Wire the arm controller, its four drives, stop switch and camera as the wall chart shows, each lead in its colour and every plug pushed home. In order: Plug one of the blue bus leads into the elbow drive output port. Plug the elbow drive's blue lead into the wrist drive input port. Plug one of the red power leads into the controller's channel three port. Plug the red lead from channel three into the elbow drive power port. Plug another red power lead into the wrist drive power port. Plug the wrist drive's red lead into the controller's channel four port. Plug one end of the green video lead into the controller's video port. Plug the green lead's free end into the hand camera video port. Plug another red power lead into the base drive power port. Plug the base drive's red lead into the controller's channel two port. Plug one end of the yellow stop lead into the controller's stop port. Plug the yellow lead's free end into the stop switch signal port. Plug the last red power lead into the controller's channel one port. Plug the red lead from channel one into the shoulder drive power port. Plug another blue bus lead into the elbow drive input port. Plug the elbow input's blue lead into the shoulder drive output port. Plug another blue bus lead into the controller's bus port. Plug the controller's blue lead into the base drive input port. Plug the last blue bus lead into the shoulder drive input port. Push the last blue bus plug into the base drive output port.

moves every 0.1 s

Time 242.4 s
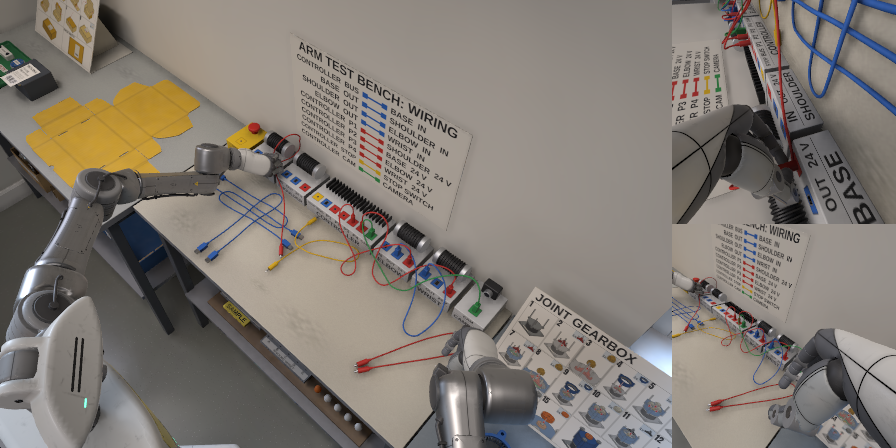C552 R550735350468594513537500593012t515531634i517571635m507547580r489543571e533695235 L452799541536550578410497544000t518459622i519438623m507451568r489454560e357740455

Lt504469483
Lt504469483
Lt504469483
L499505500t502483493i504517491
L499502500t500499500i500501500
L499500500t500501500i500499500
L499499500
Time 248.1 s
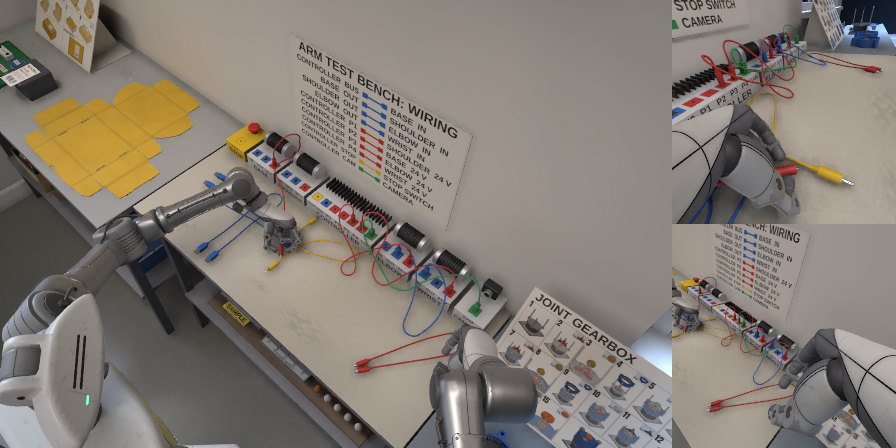C552 R551735350468594513537500593012t515531634i517571635m507547580r489543571e533695235 L461814466500587451400500500011t517468622i518430623m507453580r489457571e364771443

L498505499
Li500501501
Lt500499500i500502500
L499501500t500495499i500505498m500500498r500500498
Lt501493498i501507497m500500496r500500497
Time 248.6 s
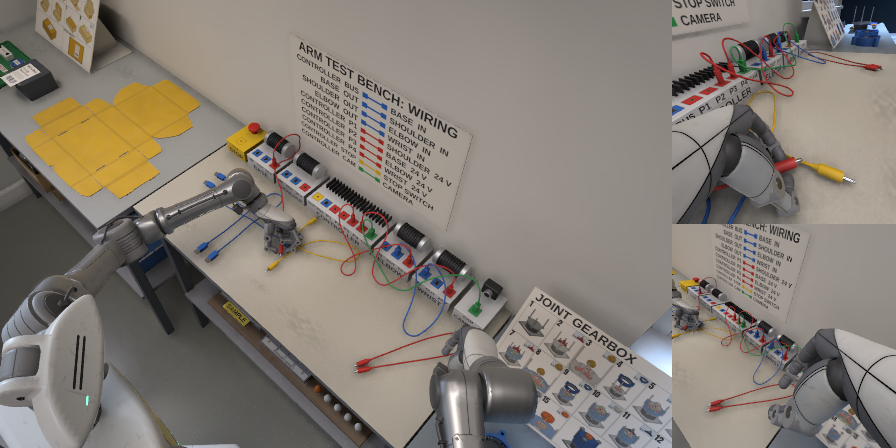C552 R551735350468594513537500593012t515531634i517571635m507547580r489543571e533695235 L461815466500587451400500500006t517465621i518433622m507453578r489456569e364772443

Lt500495499i501505499r500500497
Lt499504501i499496502m499500500r500500499
L499499499t499507502m500500502r500500504
L500497499500501499500t499507502i499494502
L502497499500503499500t499505502m500500502
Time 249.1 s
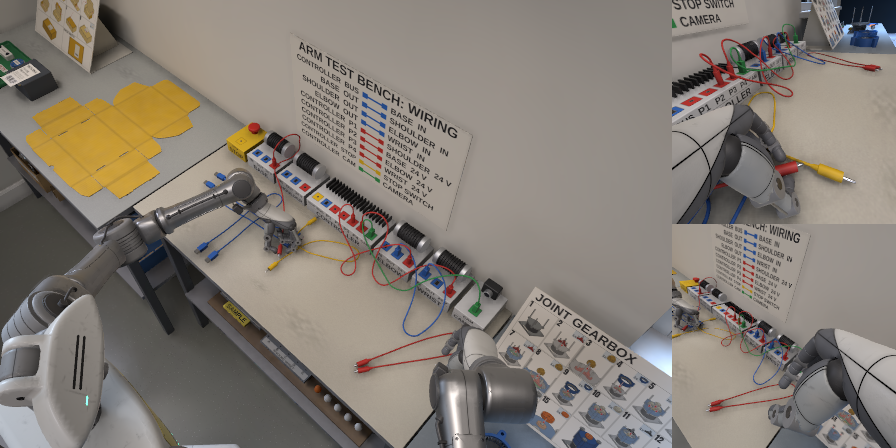C552 R551735350468594513537500593012t515531634i517571635m507547580r489543571e533695235 L461814466500587451400501501011t517469622i518430624m507453578r489457571e364772443

L502499500m500500502r500500502
L502502500499502499500t500500501i499500500
L501502499t500499500i500501500
hold
L500502499500500500500
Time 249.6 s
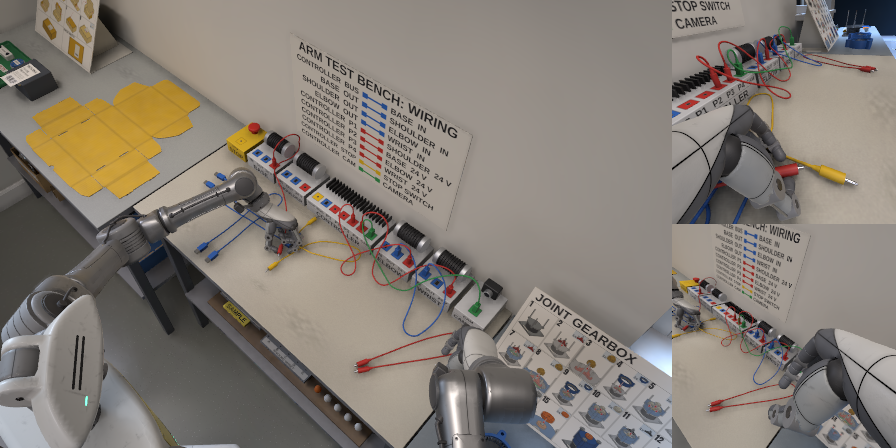C552 R550735350468594513537500593012t515531634i517571635m507547580r489543571e533695235 L462814466499587451400501504012t516469622i518430624m507453580r489457572e367771443

Lt500499500
Lr500499500
L499501499500500500500t500497500i500503500r500500499
L499501499500500501500t501496500i501505500
Lt501496500
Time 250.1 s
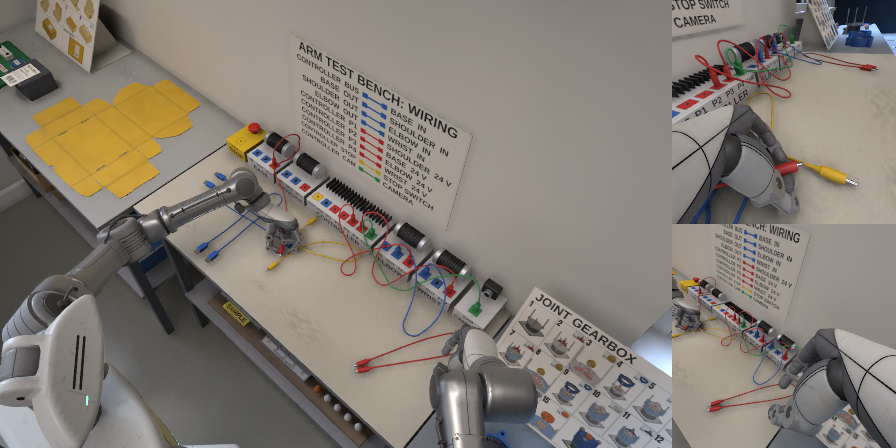C552 R551735350468594513537500593012t515531634i517571635m507547580r489543571e533695235 L462815466498587451400500504007t517466622i519434624m507453580r489457571e367771443

L499500499500500501500t500496500i500505500
Lt501496500i500505500
Lt500496500i500505500
Lt501496500i501505500
Lt500496499i501504498
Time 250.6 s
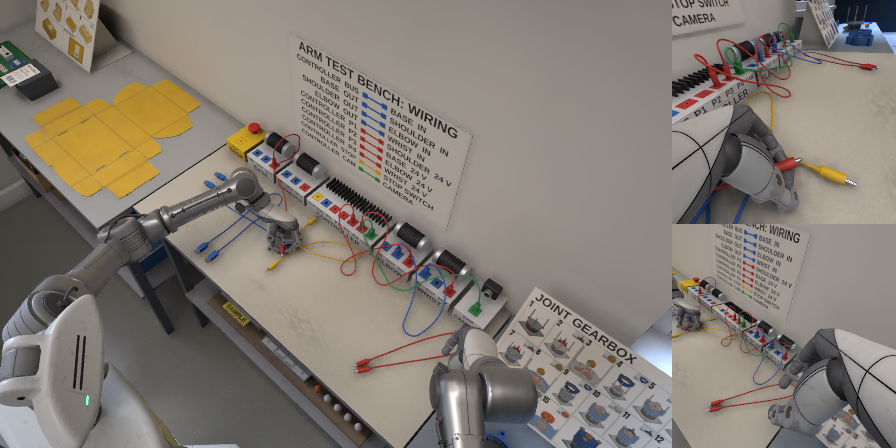C552 R551735350468594513537500593012t515531634i517571635m507547580r489543571e533695235 L462815466498587451400500504000t518462622i519440624m507453580r489457571e367771443

Lt501483494i503516491m500500498r500499498
Lt503473486i505525482m500500496r500500497
Lt502479490i503519488r500500497
Lt502482492i502516491m500500497r500500497
Lt501488496i502511495m500500497r500500497
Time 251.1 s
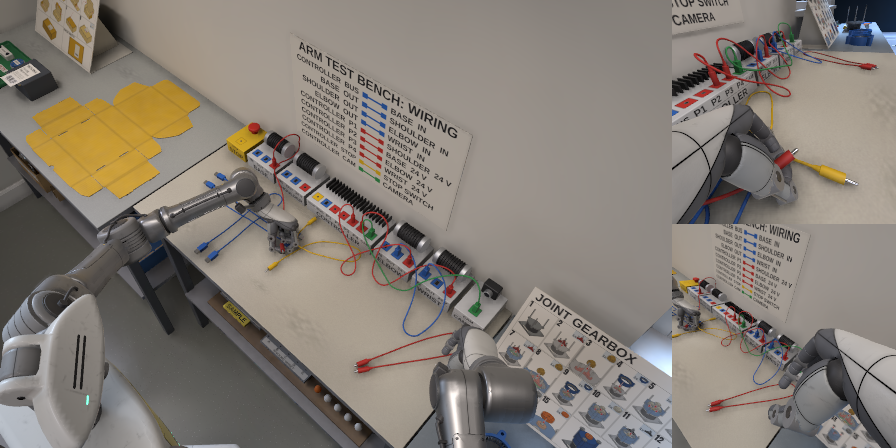C552 R551735350468594513537500593012t515531634i517571635m507547580r489543571e533695235 L462815466497587451400499504000t519456621i520447621m507453574r489456567e367771443

Lt501486495i502511494m500500497r500500497
Lt501487495i502511494m500500497r500499497
Lt501486495m500500497r500499497
L499495500t501489495i502509495m500500499r500500499
L499487500t500498498i500500498m500500503r500501503
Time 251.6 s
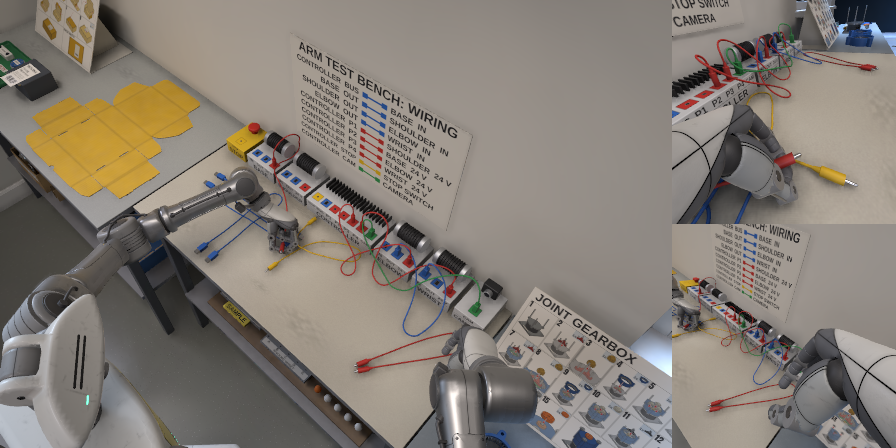C552 R551735350468594513537500593012t515531634i517571635m507547580r489543571e533695235 L462814466498587451400499504000t519457621i520446622m507453571r489456563e367771443

L499479499t498508500i498488501m499500507r500501506
L499473499t498512501i498485502m499500505r500501506
L499467500r500500505
L499462500m500500502
L499460499
